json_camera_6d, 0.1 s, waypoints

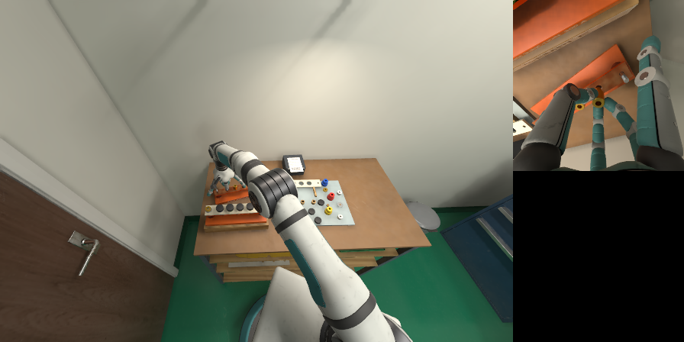R -159 76 966, 0 65 76, -28 -73 62, 14, tips 0 -15 146, 95 -31 143, 9 12 146, -9 12 146, -89 -29 145. Base. Camera 1738, 0 -65 -76
{"arm": {"position": [-0.159, 0.076, 0.966], "rotation": [-0.960, 0.212, -0.184, -0.281, -0.734, 0.619], "gripper": 0.014, "thumb": [0.000, -0.015, 0.146], "index": [0.095, -0.031, 0.143], "middle": [0.009, 0.012, 0.146], "ring": [-0.009, 0.012, 0.146], "little": [-0.089, -0.029, 0.145]}, "base": [0.000, 0.000, 0.000]}

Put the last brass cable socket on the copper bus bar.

{"arm": {"position": [-0.159, 0.077, 0.967], "rotation": [-0.960, 0.211, -0.185, -0.280, -0.730, 0.623], "gripper": 0.000, "thumb": [0.000, -0.005, 0.140], "index": [0.100, -0.033, 0.140], "middle": [0.002, 0.004, 0.140], "ring": [-0.001, 0.003, 0.140], "little": [-0.089, -0.029, 0.145]}, "base": [0.000, 0.000, 0.000]}
